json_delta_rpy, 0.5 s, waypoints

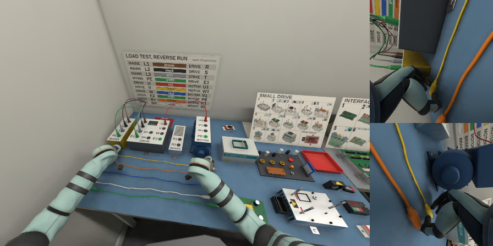R 434 -198 5, -13 -49 -86, 96 -27 0, 10, tips 15 23 90, 14 55 92, 5 36 62. L 573 327 5, 13 49 -86, -97 25 0, 10, tips 15 -24 90, 14 -56 92, 5 -36 62. Base. Head -7 36. Camera 133 -10 602, 74 -10 -66, -12 -99 1

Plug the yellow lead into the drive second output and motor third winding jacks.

{"right": {"position": {"x": -0.2, "y": 0.6, "z": -5.3}, "rotation": {"roll": 0.1, "pitch": 0.0, "yaw": 0.1}, "grip": 0.13, "thumb": {"thumb_x": 0.1, "thumb_y": 0.1, "thumb_z": 0.0}, "index": {"index_x": -0.2, "index_y": 0.0, "index_z": 0.0}, "middle": {"middle_x": -0.1, "middle_y": 0.1, "middle_z": 0.2}}, "left": {"position": {"x": -0.2, "y": -0.4, "z": -5.8}, "thumb": {"thumb_x": 0.2, "thumb_y": -0.5, "thumb_z": -0.5}, "index": {"index_x": 0.0, "index_y": 1.0, "index_z": 0.0}, "middle": {"middle_x": 0.0, "middle_y": 0.0, "middle_z": 0.1}}, "base": {"forward": 0.1, "left": 0.0, "turn_left": 0.0}}
